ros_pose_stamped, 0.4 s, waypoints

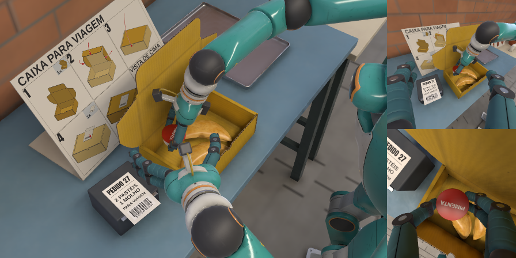R 557 115 108, 30 10 -95, 25 -97 -2, 47, tips 0 -32 145, 12 31 147, -12 32 147. L 487 293 311, 51 -76 -39, -82 -57 3, 126, tips 0 75 145, 12 -74 147, -12 -74 147. Base. Camera 313 773 1013, 18 -60 -78, -96 -29 0
right_pose: {position: {x: 0.5573, y: 0.1151, z: 0.1085}, orientation: {x: -0.979, y: -0.124, z: -0.158, w: 0.031}}
right_gripper: {position: 0.0466}
right_thumb: {thumb_x: 0.0000, thumb_y: -0.0320, thumb_z: 0.1454}
right_index: {index_x: 0.0115, index_y: 0.0315, index_z: 0.1467}
right_middle: {middle_x: -0.0115, middle_y: 0.0320, middle_z: 0.1466}
left_pose: {position: {x: 0.4871, y: 0.2933, z: 0.3109}, orientation: {x: 0.742, y: -0.381, z: 0.483, w: 0.267}}
left_gripper: {position: 0.1261}
left_thumb: {thumb_x: 0.0000, thumb_y: 0.0751, thumb_z: 0.1454}
left_index: {index_x: 0.0115, index_y: -0.0741, index_z: 0.1465}
left_middle: {middle_x: -0.0115, middle_y: -0.0741, middle_z: 0.1465}
base: {forward: 0.0000, left: 0.0000, turn_left: 0.000}

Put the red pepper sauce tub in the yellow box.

right_pose: {position: {x: 0.5683, y: 0.1109, z: 0.0808}, orientation: {x: -0.979, y: -0.125, z: -0.159, w: 0.026}}
right_gripper: {position: 0.0318}
right_thumb: {thumb_x: 0.0000, thumb_y: -0.0249, thumb_z: 0.1443}
right_index: {index_x: 0.0115, index_y: 0.0245, index_z: 0.1455}
right_middle: {middle_x: -0.0115, middle_y: 0.0270, middle_z: 0.1460}
left_pose: {position: {x: 0.4871, y: 0.2935, z: 0.3108}, orientation: {x: 0.742, y: -0.381, z: 0.483, w: 0.267}}
base: {forward: -0.0001, left: 0.0003, turn_left: 0.000}
